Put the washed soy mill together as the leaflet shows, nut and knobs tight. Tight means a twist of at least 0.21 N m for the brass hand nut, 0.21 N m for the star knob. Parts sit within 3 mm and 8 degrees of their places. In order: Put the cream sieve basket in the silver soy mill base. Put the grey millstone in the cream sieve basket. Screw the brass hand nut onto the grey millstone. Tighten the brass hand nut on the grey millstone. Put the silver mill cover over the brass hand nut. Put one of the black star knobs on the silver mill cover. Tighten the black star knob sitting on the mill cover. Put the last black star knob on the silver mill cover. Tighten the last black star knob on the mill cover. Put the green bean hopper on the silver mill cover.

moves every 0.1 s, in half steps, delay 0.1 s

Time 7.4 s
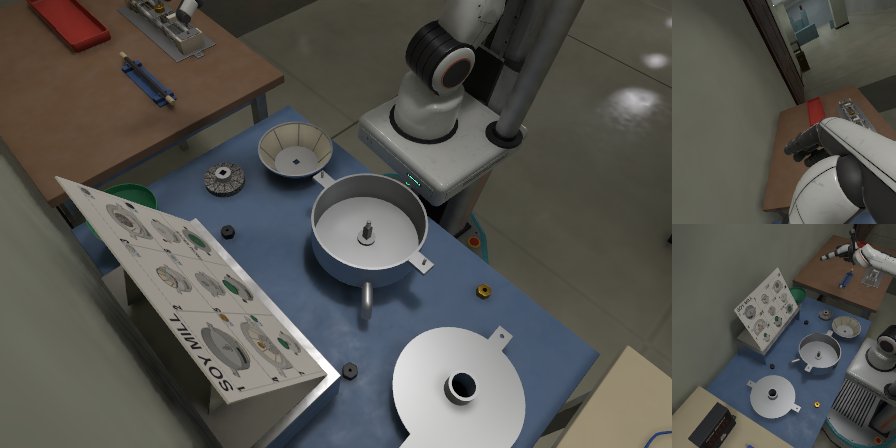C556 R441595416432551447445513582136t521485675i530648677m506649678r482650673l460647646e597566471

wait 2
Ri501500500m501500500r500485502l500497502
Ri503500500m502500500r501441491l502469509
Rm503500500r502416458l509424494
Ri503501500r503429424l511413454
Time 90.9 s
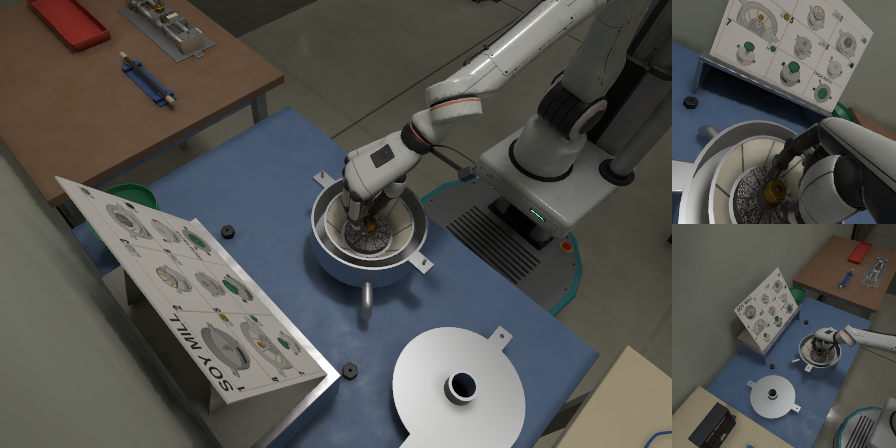C556 R528690378499600500405499468000t502552675i541585678m510563599r486559588l469558580e638588445

R502500502t513508500i492486496
Rt513507499
Ri493487495
Rt513508497i492487494
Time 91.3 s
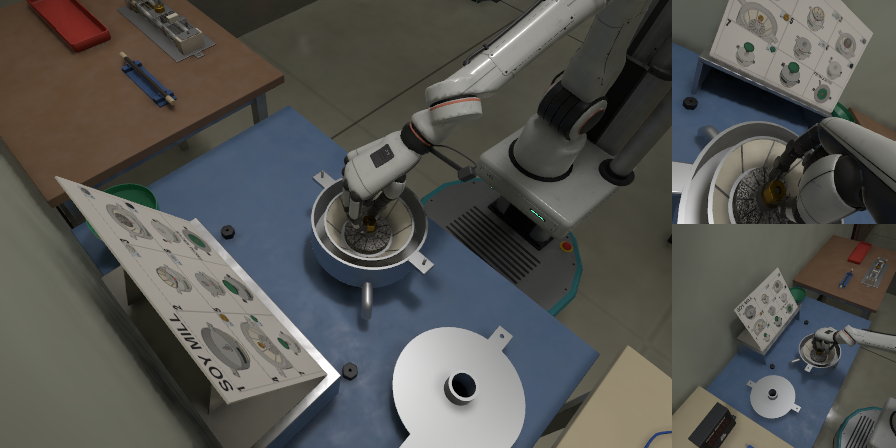C556 R528690378499600500405499468000t507553676i538586679m510563599r486559588l469558580e638588445

Rt514510496i492486494
Rt514511495i492486494
Rt514512495i494485494
Rt513514495i495484494
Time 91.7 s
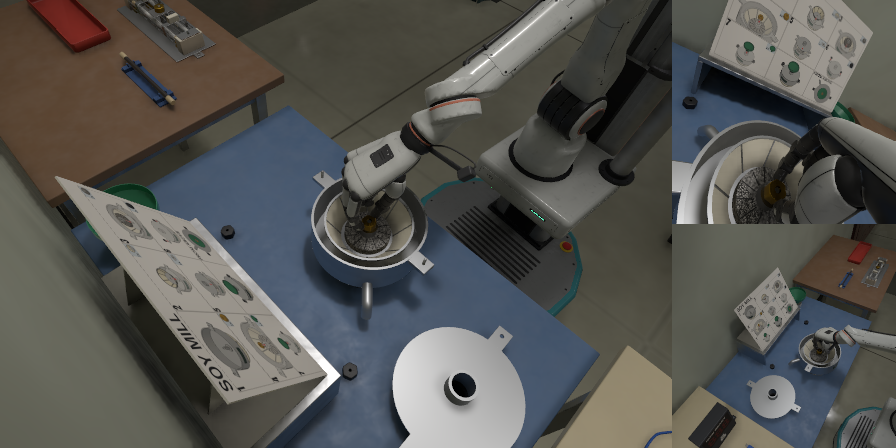C556 R528690378499600500405499468007t515547676i528589678m510563599r486559588l469558580e638588445

Rt511515495i496484495
Rt504499500i496500500
Rt502497500i499503500
Rt501495500i500504500
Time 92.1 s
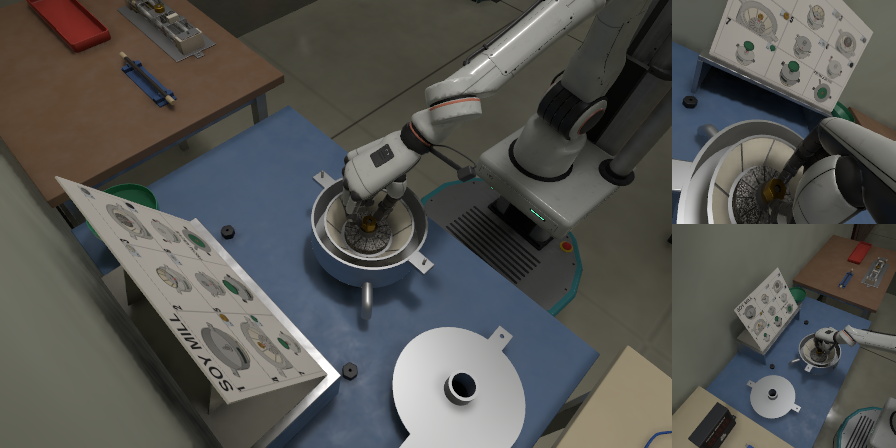C556 R528690378499600500405499468011t520544676i522591678m510563599r486559588l469558580e638588445

Rt498497500i504503500
Rt490500500i510499500
Rt484506500i516495500
Rt483509500i515491500
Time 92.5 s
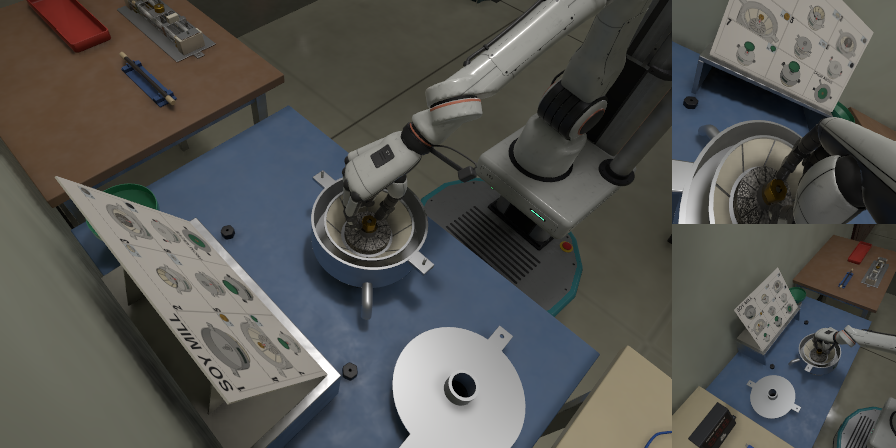C556 R528690378499600500405499468014t514542676i529593678m510563599r486559588l469558580e638588445

Rt491510499i508491499
Rt502512499i499488498
Rt510514498i493485496
Rt512514498i492483495
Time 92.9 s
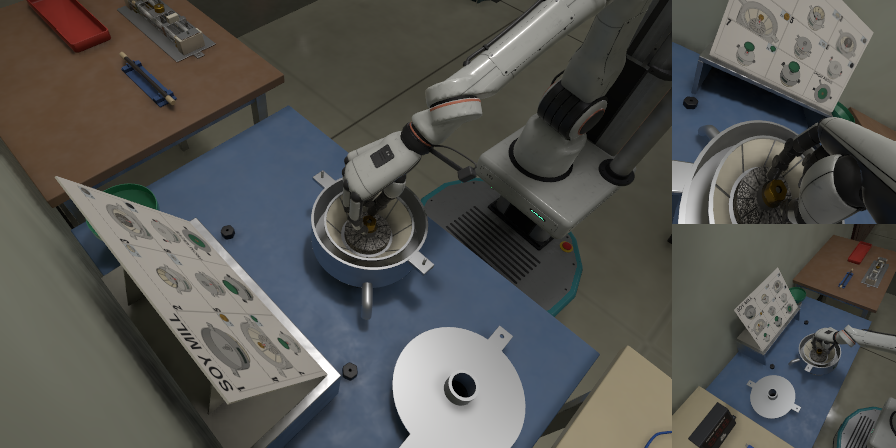C556 R528690378499600500405499468000t504554675i540585678m510563599r486559588l469558580e638588445

Rt512507500i493487496
Rt513507499i493487495
Rt514508498i493487495
Rt514509497i492487494
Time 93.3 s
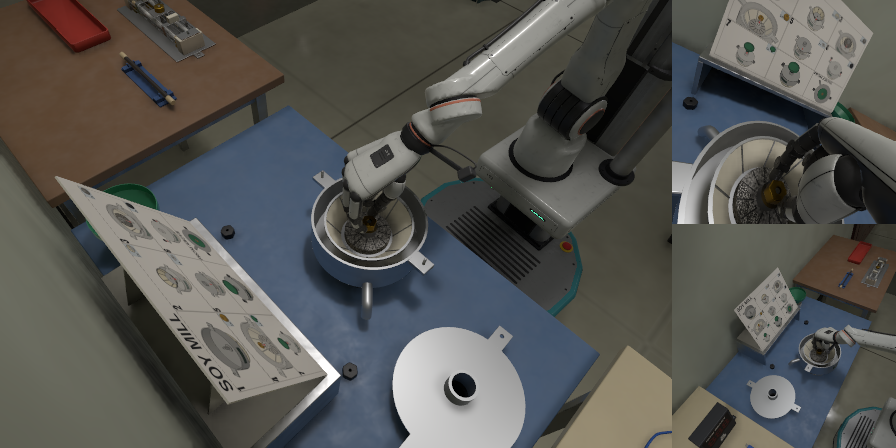C556 R528690378499600500405499468001t507553676i537586679m510563599r486559588l469558580e638588445

Rt514510496i492486494
Rt514512495i492485494
Rt513513495i494484494
Rt512515495i496484495
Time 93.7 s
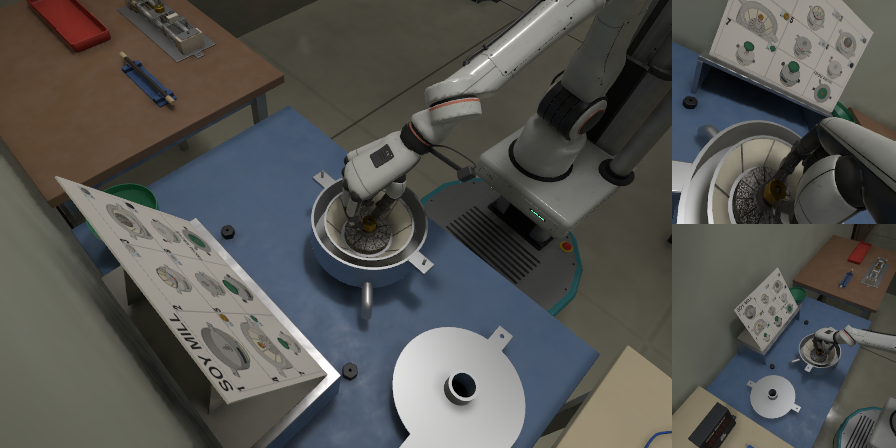C556 R528690378499600500405499468007t515547676i527589678m510563599r486559588l469558580e638588445

Rt510516495
Rt503498500i499502500
Rt502495499i500504499
Rt499495499i501504499
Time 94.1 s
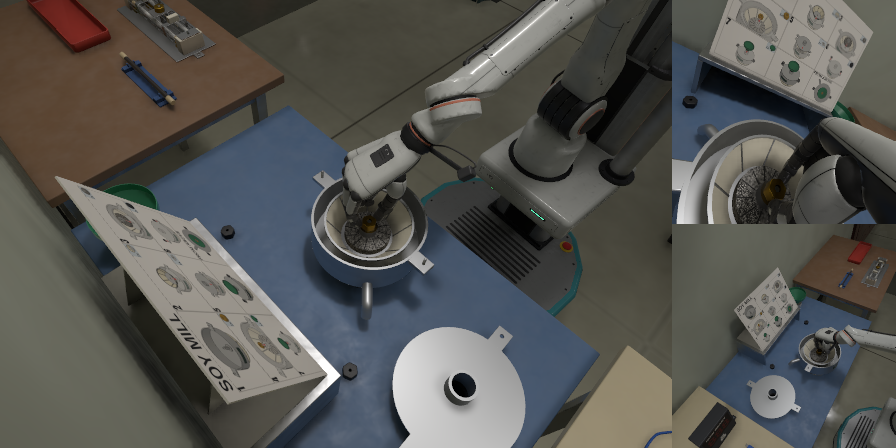C556 R528690378499600500405499468011t520545676i522591678m510563599r486559588l469558580e638588445

Rt493498500i507501500
Rt485503500i513497500
Rt483509500i516492500
Rt488510500i512491500
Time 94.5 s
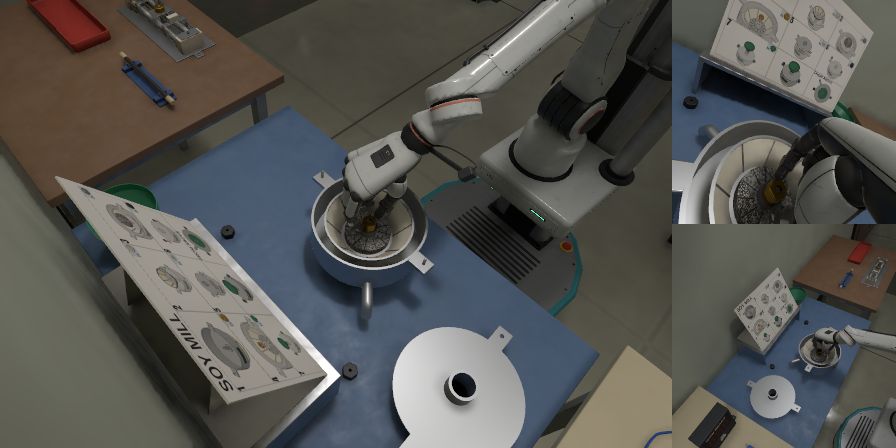C556 R528690378499600500405499468013t510543676i533592678m510563599r486559588l469558580e638588445

Rt498511500i503489499
Rt507513499i495486497
Rt512515498i492483495
Rt513508499i493487496
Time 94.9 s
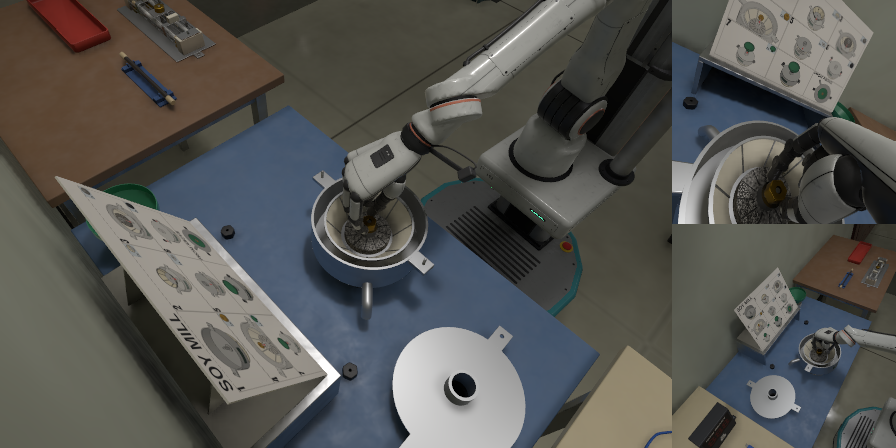C556 R528690378499600500405499468000t504555676i540584678m510563599r486559588l469558580e638588445

Ri493487496
Rt513507498i492487495
Rt513509497i492487494
Rt514510496i492486494
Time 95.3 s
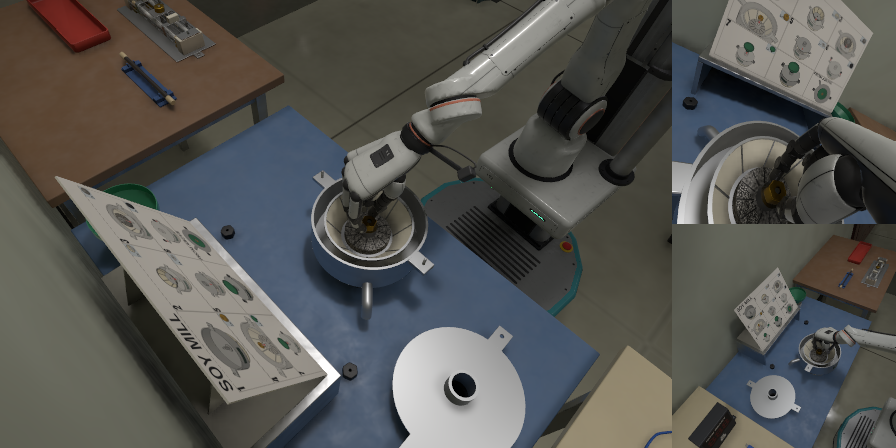C556 R527690378499600500405499468002t508551676i536586679m510563599r486559588l469558580e638588445

Rt514511496i493486494
Rt514513495i494485494
Rt513514495i495484495
Ri496484495
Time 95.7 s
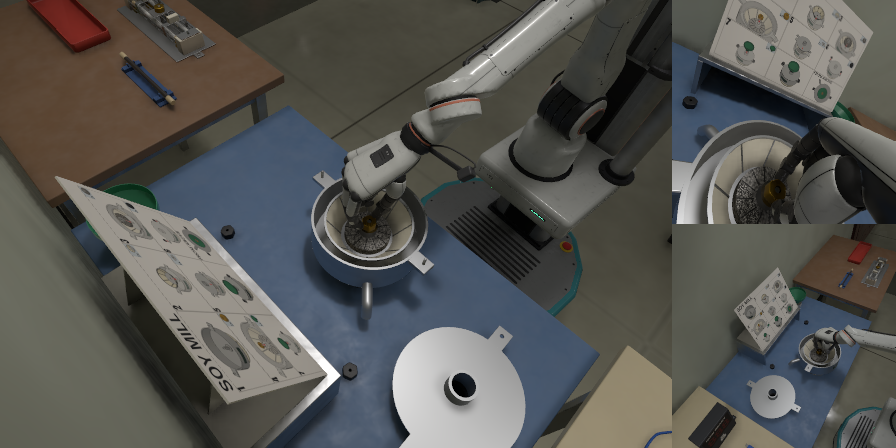C556 R528690378499600500405499468008t516547676i527589678m510563599r486559588l469558580e638588445

Rt504499500i497500500
Rt502496500i499503500
Rt501495500i501504500
Rt496497499i505502499
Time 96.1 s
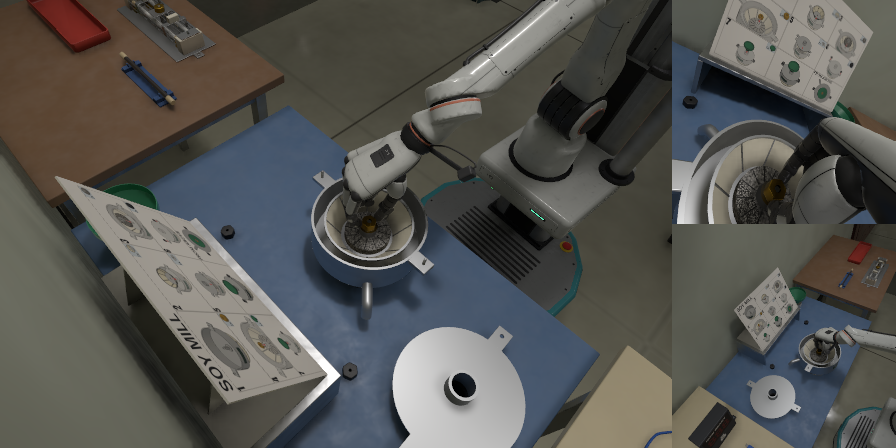C556 R528690378499600500405499468013t520543676i522592678m510563599r486559588l469558580e638588445

Rt488501499i511499499
Rt483507500i516494500
Rt484510500i514491500
Rt493510500i506490500
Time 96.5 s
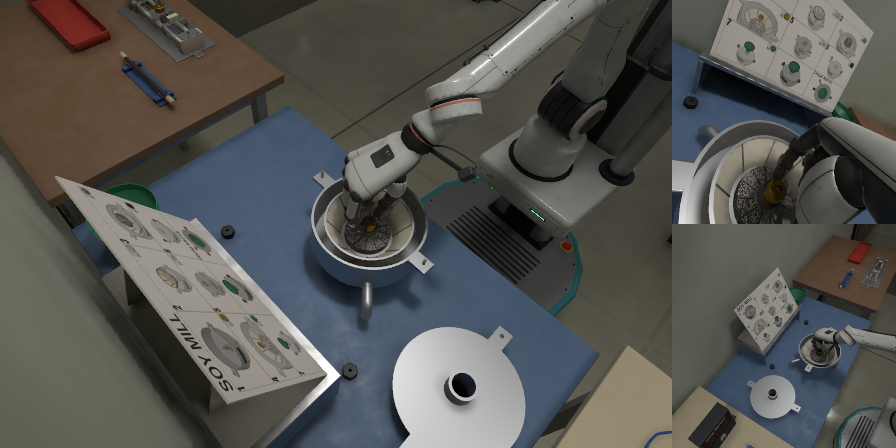C556 R528690378499600500405499468010t506545676i537590678m510563599r486559588l469558580e638588445

Rt504512499i498488498
Rt511514498i492484495
R502500502t514509500i493486496
Rt512507499i493487495
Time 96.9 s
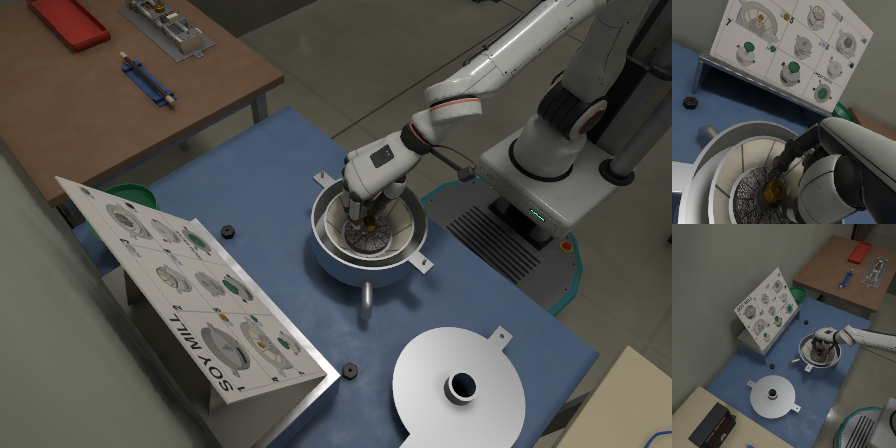C556 R528690378499600500405499468000t504555675i539584678m510563599r486559588l469558580e638588445

Rt513508498i493487495
Rt513509497i492487494
Rt513510497i492487495
Rt514511496i493486494
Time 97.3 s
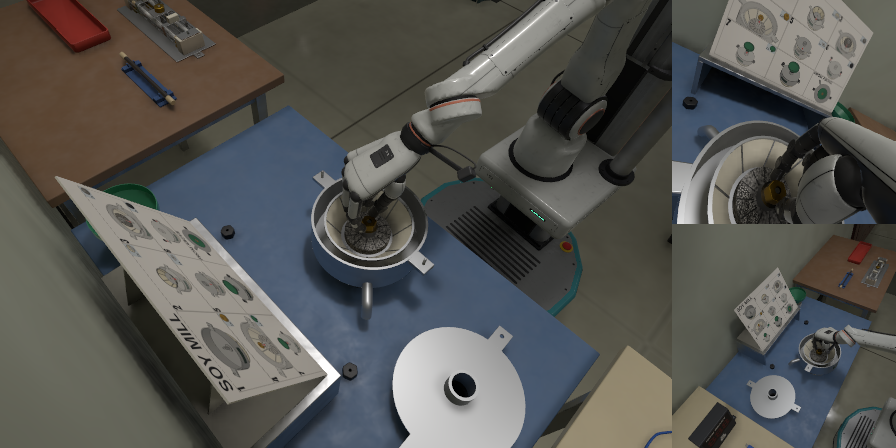C556 R528690378499600500405499468004t510550676i533588678m510563599r486559588l469558580e638588445

Rt514512495i493485494
Rt513514495i494484494
Rt512515495i495484495
Rt505499500i497500500
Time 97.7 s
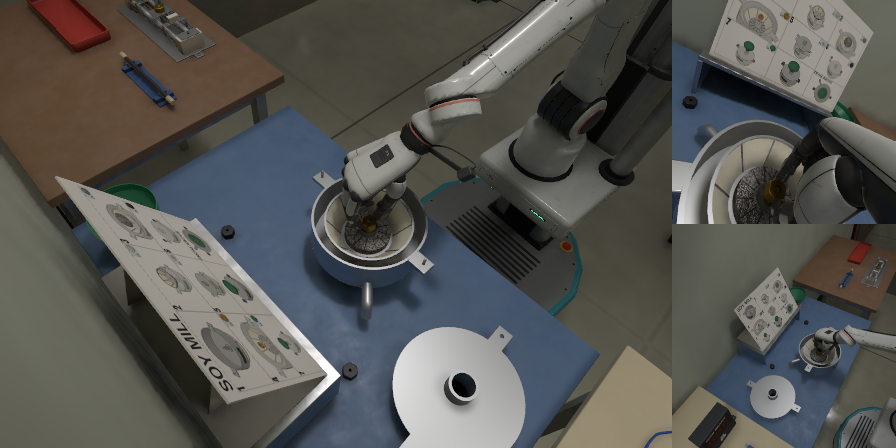C556 R528690378499600500405499468008t517546676i524589678m510563599r486559588l469558580e638588445

Rt503497500i499502500
Rt501495500i500504500
Rt498497499i502503499
Rt491500499i508500499
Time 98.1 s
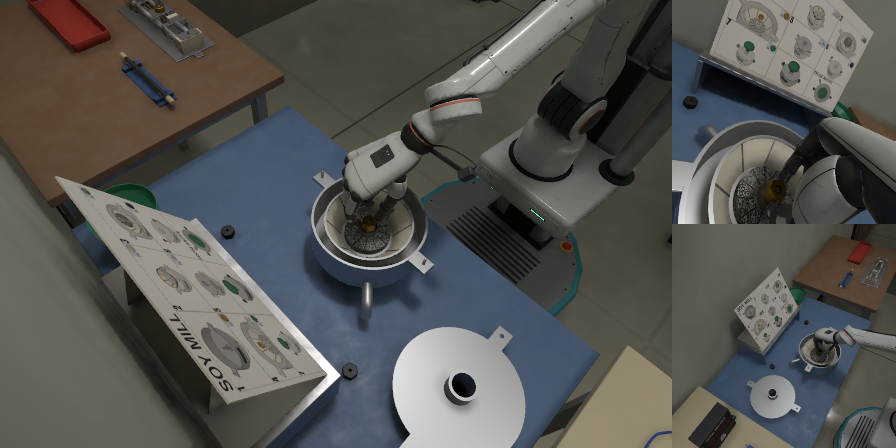C556 R528690378499600500405499468014t520542676i522593678m510563599r486559588l469558580e638588445

Rt485505500i515496500
Rt483509500i516492500
Rt489510500i510491500
Rt500511499i501489498
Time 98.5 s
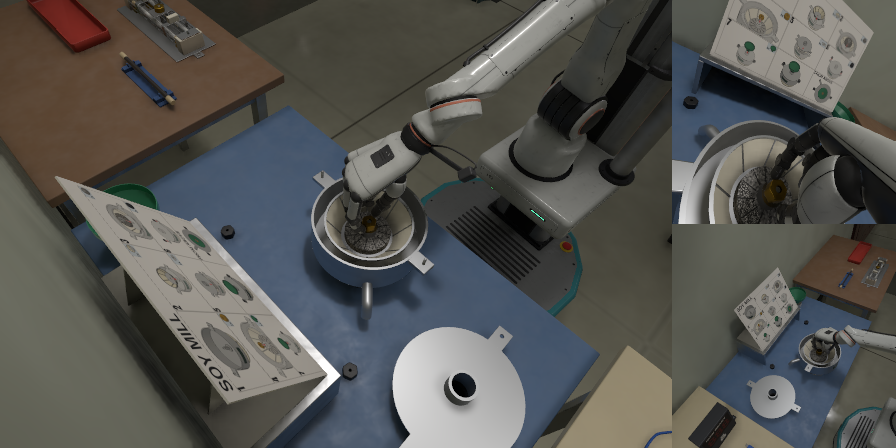C556 R528690378499600500405499468007t503547676i539588678m510563599r486559588l469558580e638588445

Rt509513499i494485497
Rt513514498i492483495
Rt512508499i493487496
Rt513507499
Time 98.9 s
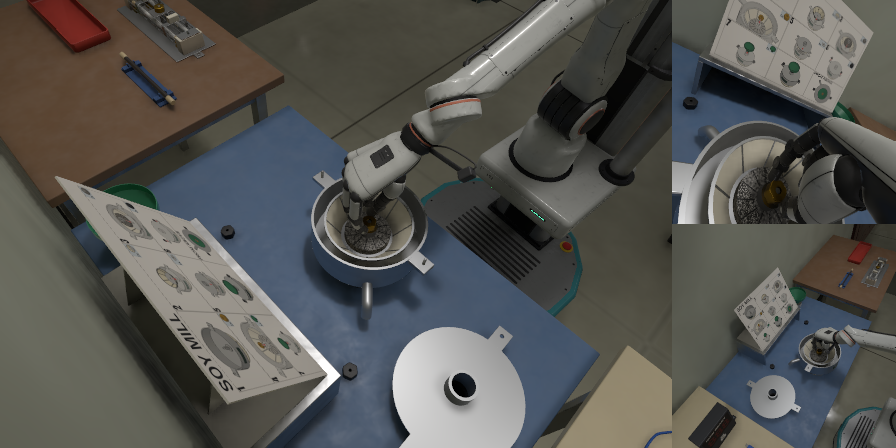C556 R528690378499600500405499468000t504555675i539584678m510563599r486559588l469558580e638588445

Rt514507498i493487495
Rt514509497i492487494
Rt514510496i491487494
Rt514512496i492486494
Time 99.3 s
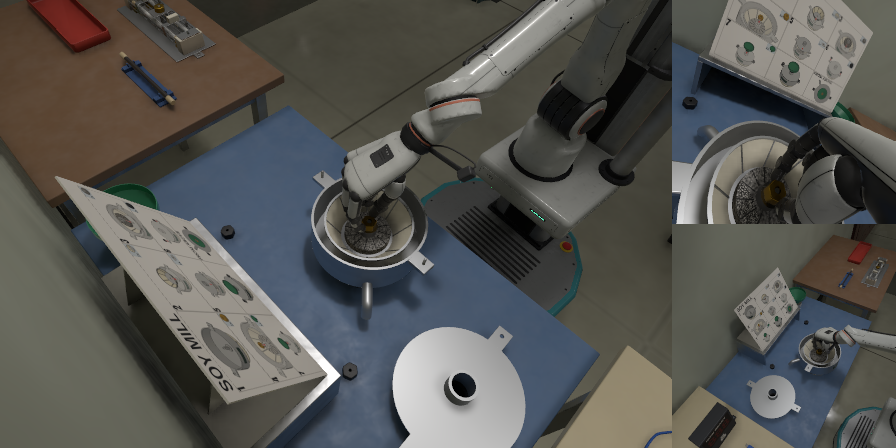C556 R527690378499600500405499468004t510550676i533588678m510563599r486559588l469558580e638588445

Rt514513495i494485494
Rt512515495i496484495
Rt511516495i498484495
Rt503498500i498501500
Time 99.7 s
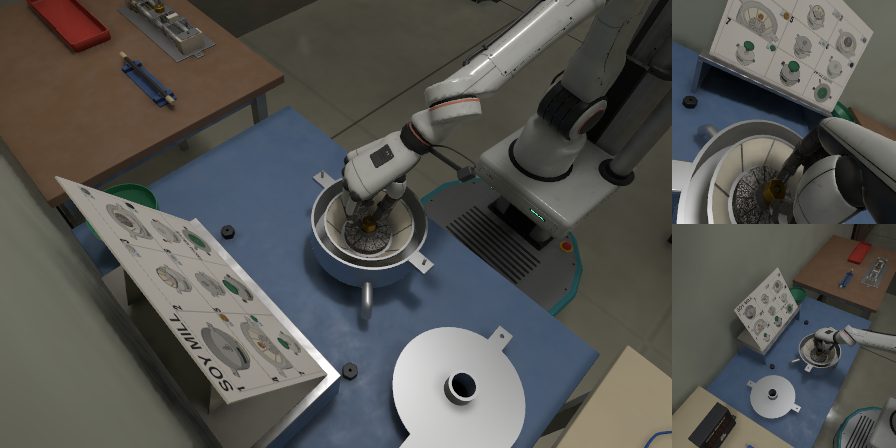C556 R528691378499600500405499468008t518546676i523589678m510563599r486559588l469558580e638588445

Rt502495500i500504500
Rt500495500i501504500
Rt495498500i506502500
Rt487503500i512497500
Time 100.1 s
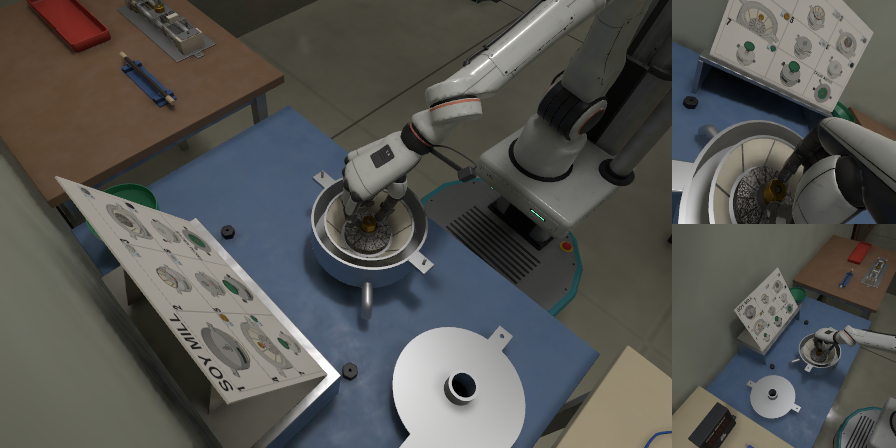C556 R528690378499600500405499468015t520542676i523593678m510563599r486559588l469558580e638588445

Rt483508500i516493500
Rt485509499i513491499
Rt495510499i505490499
R502500502t506512498i497487497
